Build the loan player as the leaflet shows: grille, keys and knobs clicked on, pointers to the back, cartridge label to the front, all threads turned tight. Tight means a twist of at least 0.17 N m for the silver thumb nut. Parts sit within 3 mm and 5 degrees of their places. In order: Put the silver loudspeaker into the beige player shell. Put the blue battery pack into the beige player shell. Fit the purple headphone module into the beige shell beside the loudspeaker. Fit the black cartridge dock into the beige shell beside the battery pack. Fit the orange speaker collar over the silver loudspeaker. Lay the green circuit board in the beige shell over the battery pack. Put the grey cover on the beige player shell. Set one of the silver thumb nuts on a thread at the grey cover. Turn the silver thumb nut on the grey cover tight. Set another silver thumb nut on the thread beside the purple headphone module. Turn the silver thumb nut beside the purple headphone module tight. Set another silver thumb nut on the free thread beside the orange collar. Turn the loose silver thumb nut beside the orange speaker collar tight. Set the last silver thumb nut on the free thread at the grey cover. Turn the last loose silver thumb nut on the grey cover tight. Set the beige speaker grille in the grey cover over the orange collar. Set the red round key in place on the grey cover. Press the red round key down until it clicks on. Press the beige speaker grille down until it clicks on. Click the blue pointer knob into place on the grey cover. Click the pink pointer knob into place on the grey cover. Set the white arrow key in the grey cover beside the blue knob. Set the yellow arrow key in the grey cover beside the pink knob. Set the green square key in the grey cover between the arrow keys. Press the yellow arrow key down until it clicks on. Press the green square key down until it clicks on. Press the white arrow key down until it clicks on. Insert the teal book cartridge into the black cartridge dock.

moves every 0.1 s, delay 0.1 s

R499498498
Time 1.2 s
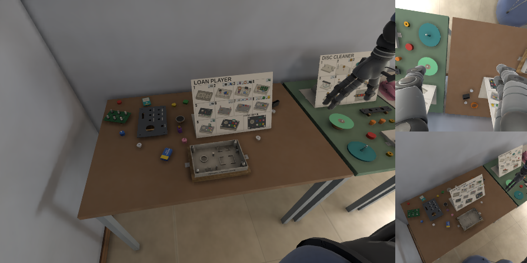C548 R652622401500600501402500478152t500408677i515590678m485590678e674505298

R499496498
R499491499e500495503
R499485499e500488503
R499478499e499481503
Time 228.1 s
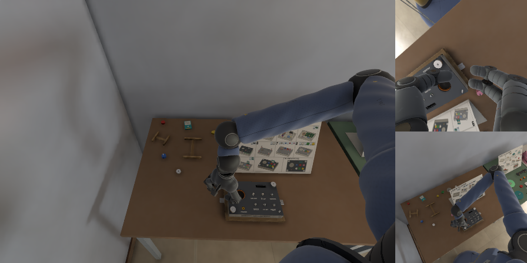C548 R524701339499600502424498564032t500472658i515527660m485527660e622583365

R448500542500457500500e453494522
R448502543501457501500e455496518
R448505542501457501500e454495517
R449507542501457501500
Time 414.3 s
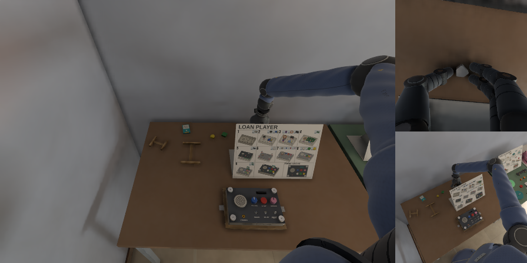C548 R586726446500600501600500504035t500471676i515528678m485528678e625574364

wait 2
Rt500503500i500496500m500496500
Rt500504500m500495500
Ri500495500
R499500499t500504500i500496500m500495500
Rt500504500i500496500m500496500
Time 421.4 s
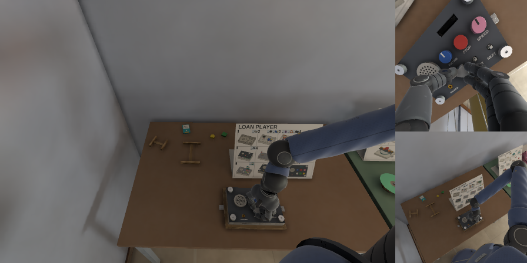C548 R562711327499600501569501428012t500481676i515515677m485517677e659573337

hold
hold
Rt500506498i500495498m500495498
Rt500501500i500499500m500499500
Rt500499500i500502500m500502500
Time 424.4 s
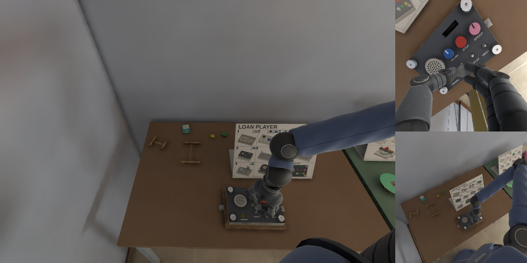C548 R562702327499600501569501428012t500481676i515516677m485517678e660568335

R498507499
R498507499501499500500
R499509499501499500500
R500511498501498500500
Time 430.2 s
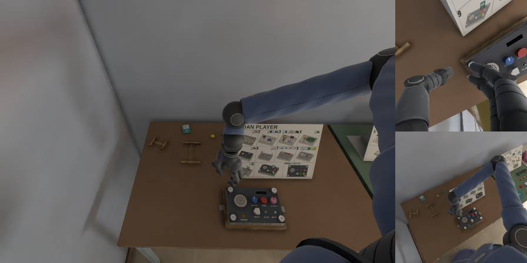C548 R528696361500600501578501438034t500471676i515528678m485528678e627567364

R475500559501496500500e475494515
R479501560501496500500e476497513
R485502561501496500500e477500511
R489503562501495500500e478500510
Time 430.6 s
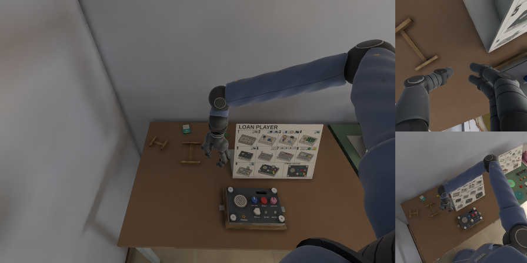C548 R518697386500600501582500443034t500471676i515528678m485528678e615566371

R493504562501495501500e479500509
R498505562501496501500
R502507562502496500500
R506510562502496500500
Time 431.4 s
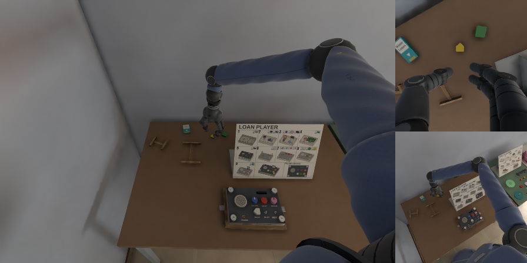C548 R518705438500600500589500454034t500471676i515528678m485528678e595568378

R507517515502498500500
R504513505
R502507499
hold
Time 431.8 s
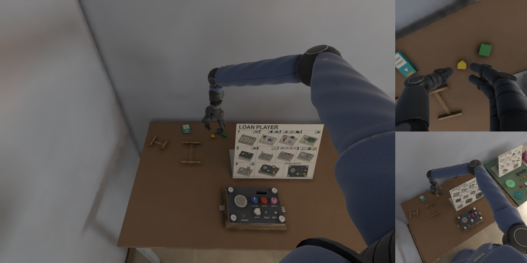C548 R521713447499600500590501456034t500471676i515528678m485528678e590573378

hold
R499498498501504500500
R499498499501510500500
R500499499500519499500
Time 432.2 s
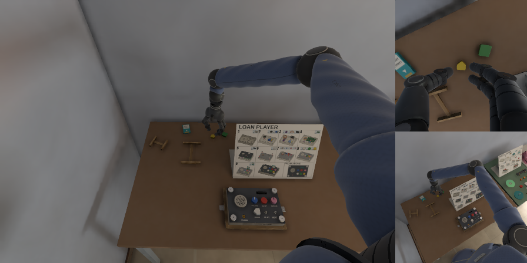C548 R521714447499600501589501454034t500471676i515528678m485528678e591574379

R500499499500528499500e498510498
R499499498500537500500
R499498498500543500500
R500498498500545500500
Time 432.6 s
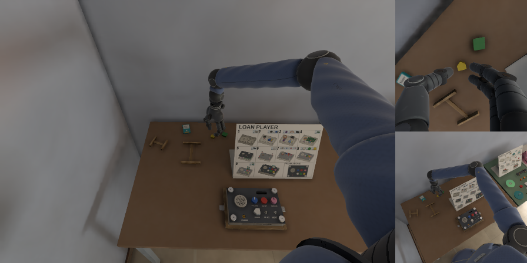C548 R521714447500600501565501424034t500471676i515528678m485528678e592577378

R499499498500545500500
R499499498500545500500
R499499498500544500500e499514497
R499498499500537500500
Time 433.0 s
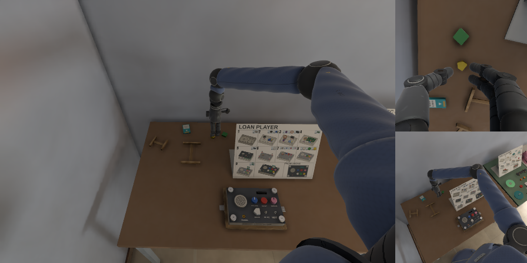C548 R521714447499600501504501400034t500471676i515528678m485528678e594584376

R499498499500529499500
R500498499500520499500
R499498499500512500500
R499499498500505500500
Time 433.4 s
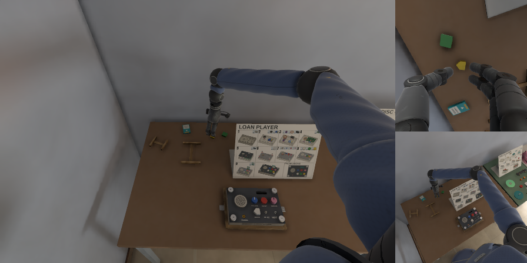C548 R521714447500600501460501408034t500471676i515528678m485528678e595587375

R499499498
hold
hold
R499502499
R500505499
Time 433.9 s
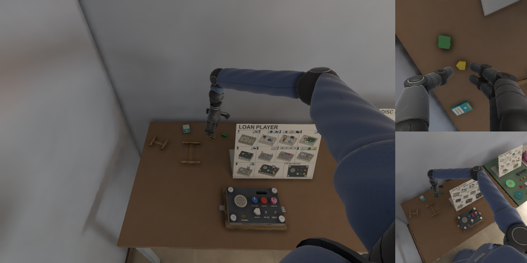C548 R521714447500600501456501410034t500471676i515528678m485528678e595588374

R500507499
R499507499
R499511499
R499515499
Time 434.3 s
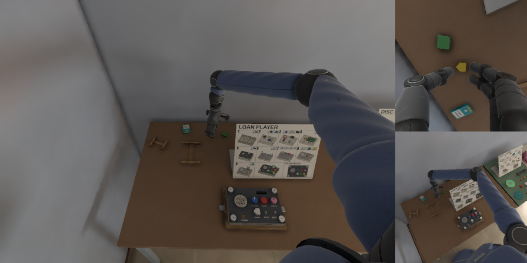C548 R522717447500600501456501410034t500471676i515528678m485528678e593590374

R500514499
R500511498
R500507499501501500500
R499505498
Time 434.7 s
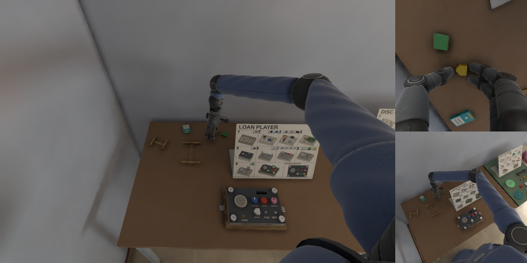C548 R522724447500600501456500410034t500471676i515528678m485528678e591593374

R499502499
hold
hold
Rt500503500i500497500m500496500
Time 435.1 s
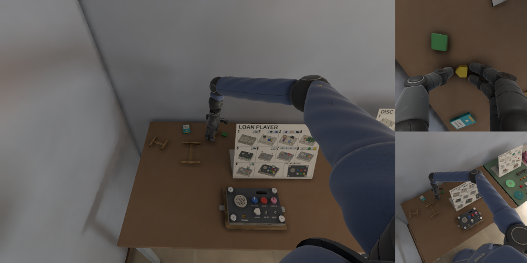C548 R521725447500600501456501410034t500471676i515528678m485528678e591594374

Rt500504500i500496500
Rm500496500
R500499498t500504500i500496500m500496500
Rt500504500i500496500m500496500
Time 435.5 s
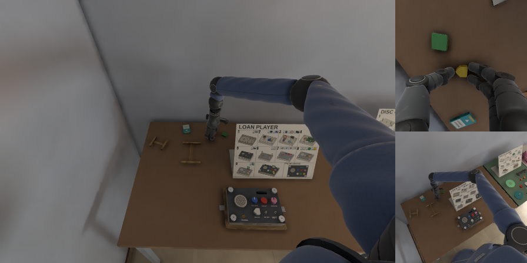C548 R521725447500600501456501410028t500474676i515525678m485525678e591594374

Rt500504500i500496500m500496500
Rt500501500i500501500m500501500
Rt500505498i500497499m500497499
Rt500511496i500492497m500492497
Rt500514495i500489497m500489497
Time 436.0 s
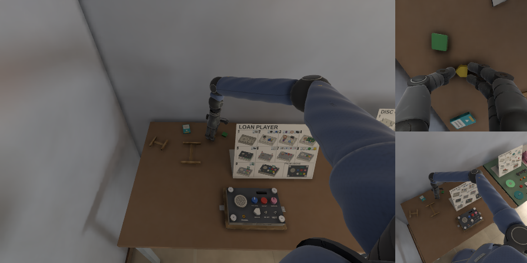C548 R521725447500600501456501410024t500476676i515523678m485523678e591594374

Ri500489497
R500497499m500489497
R500494499
R499491499t500511496i500491497m500492497
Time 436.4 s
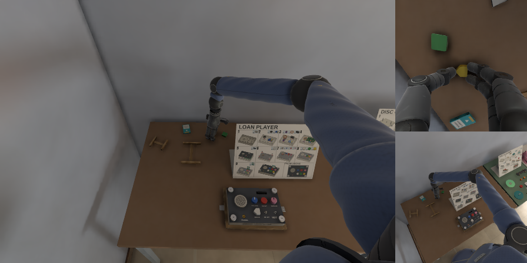C548 R522725447500600501456501410022t500477676i515522678m485522678e591594374

R499489499t500509497i500493498m500493498
R499486499
R499485499
R499489498
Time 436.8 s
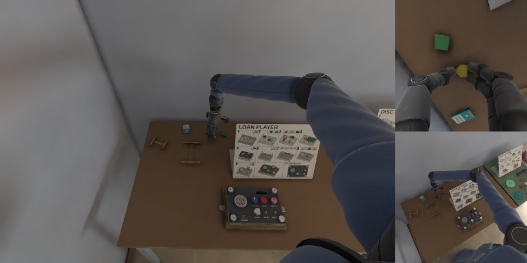C548 R522720447500600502456501410022t500477676i515522678m485522678e593592374

R499495498
hold
hold
R499492498500501500500
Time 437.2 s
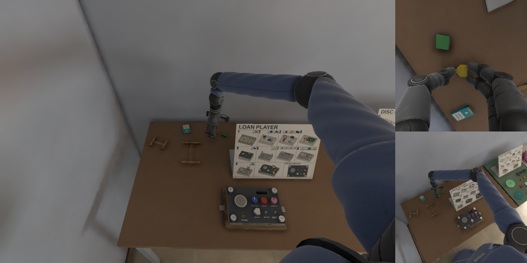C548 R522719447500600501456501410022t500477676i515522678m485522678e593591374

R498484496500503500500
R497472489500506500500
R496464479500508500500e516485499
R496460465499510500500i500492498e524483496
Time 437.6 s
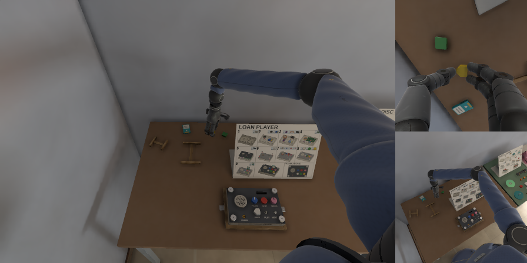C548 R521713445500600501452501412022t500477676i515522678m485522678e597589373

R495461451499512500500t500511496i500491497m500491497e526478496
R497466442499514500500t500512496i500490497m500490497e528467496
R500472437499514500500t500513495i500489496e526469495
R504479434498514500500m500489496e527474492
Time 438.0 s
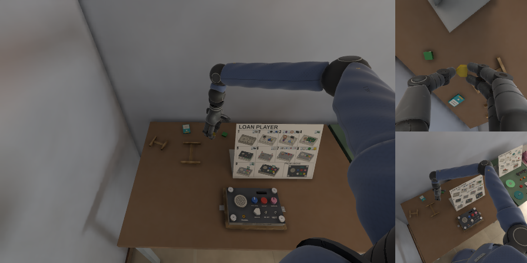C548 R520696424499600503435502424022t500477676i515522678m485522678e609577372

R508484433498514500500e528483489
R513488434498514500500e531493485
R517490434498513500500e530489485
R521492434498513500500e531485484
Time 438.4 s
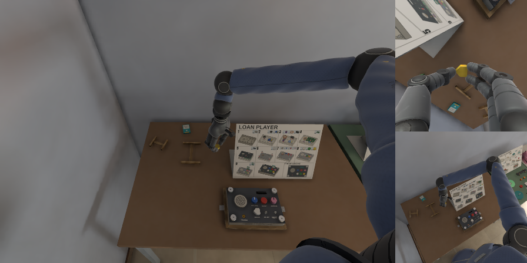C548 R524690397499600503421501438022t500477676i515522677m485521677e622569367

R524493436499514500500e532490481
R529497437498514500500e537501475
R533499439498514500500e540504471
R537501442499514500500e542504467
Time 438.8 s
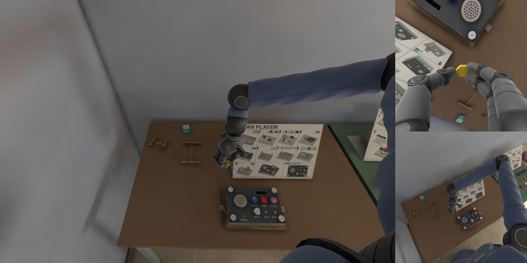C548 R535688371499600502411500455022t500477676i515522677m485521677e635566359

R539502444499513500500e543504463
R542504447499513500500e546504457
R545506450499514500500t500511496i500491497m500492497e546502452
R548509453499514500500t500509497i500493498m500493498e547500446
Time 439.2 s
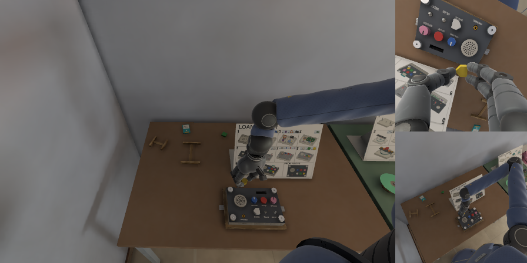C548 R552690349498600503404499473022t500477676i515522677m485521677e652567344

R550513456499513500500
R550517462499513500500
R548521467499513500500
R539523476500511500500
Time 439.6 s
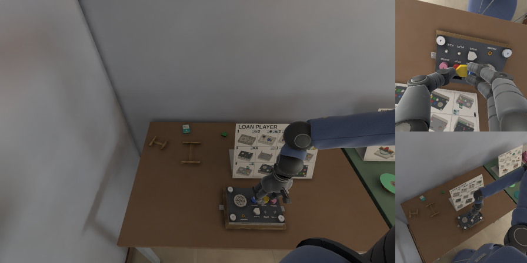C548 R573696332499600502400499493022t500477676i515522678m485522678e671567321

R527524485500508500500t500510497i500492498
R514520492500505500500
R506513497500503500500t500511496i500491497m500491497
R501506499t500513496i500489497m500490497
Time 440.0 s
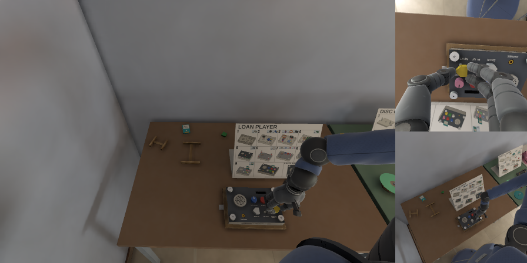C548 R583706327499600501400499504022t500477676i515522678m485522678e678568307

Rt500509497i500492497m500493498
hold
R499498498501500500500
hold
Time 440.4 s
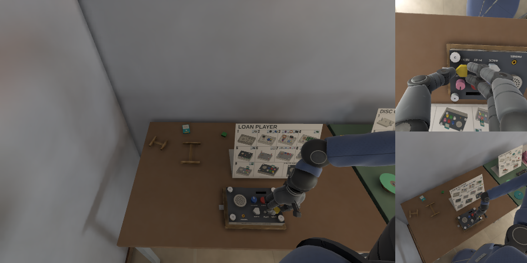C548 R584707327499600502400499504022t500477676i515522678m485522678e679568307

hold
hold
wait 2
R498499500
hold
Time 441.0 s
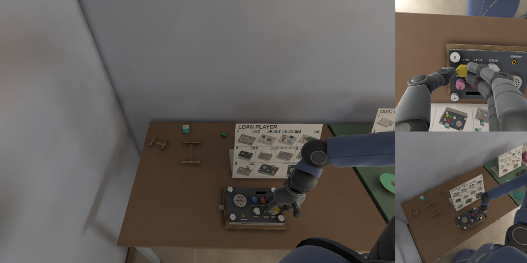C548 R584707327499600502400499504022t500477676i515522678m485522678e679568306

hold
hold
R499502498
R499505498
